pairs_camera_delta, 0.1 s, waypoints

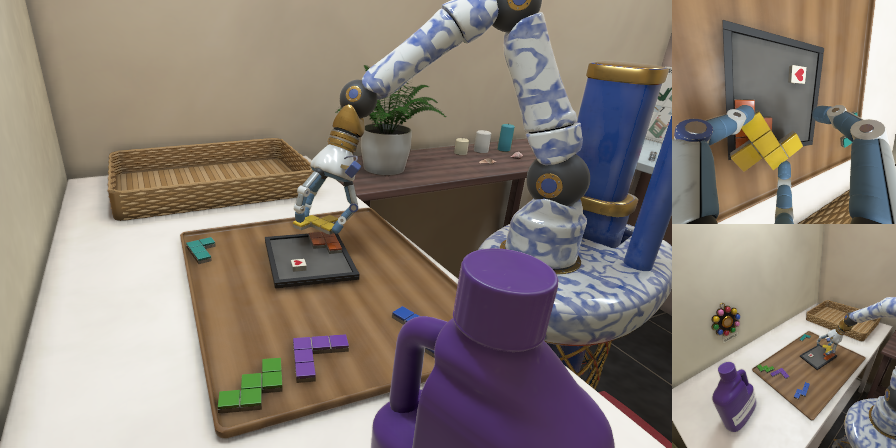R -41 -10 932, -34 94 7, -93 -35 8, 84, tips 0 -46 146, 38 23 147, -51 30 147. Camera 471, 2 -91 -42

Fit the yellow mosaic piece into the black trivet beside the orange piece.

position x=-10 y=+6 z=-9 rotation rx=-0.1 ry=+8.3 rz=+4.2 grip=-16 thumb thumb_x=+0 thumb_y=+9 thumb_z=-2 index index_x=+0 index_y=+0 index_z=+0 middle middle_x=+10 middle_y=-12 middle_z=+0
